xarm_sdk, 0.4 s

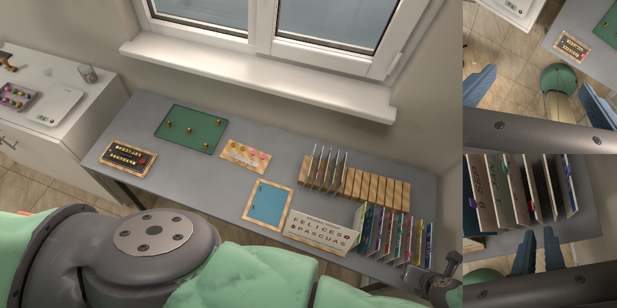R 215 -815 898, 45 -15 -88, -31 -95 0, 12. L 678 422 1417, 0 0 -100, 0 -100 0, 110. Base. Camera 46 -337 1783, 51 7 -85, 7 -100 -4
right.set_servo_cartesian([215.1, -815.4, 898.2, -179.8, -28.4, -18.2])
right.set_gripper_position(94)
left.set_servo_cartesian([677.9, 422.5, 1416.7, -180.0, 0.1, 0.0])
left.set_gripper_position(850)
base.move(0.0, 0.0, 0.0)

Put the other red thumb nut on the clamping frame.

right.set_servo_cartesian([214.6, -815.3, 882.6, -179.9, -34.8, -18.2])
right.set_gripper_position(117)
left.set_servo_cartesian([678.3, 422.7, 1416.2, -180.0, 0.1, 0.0])
base.move(0.1, 0.0, 0.0)
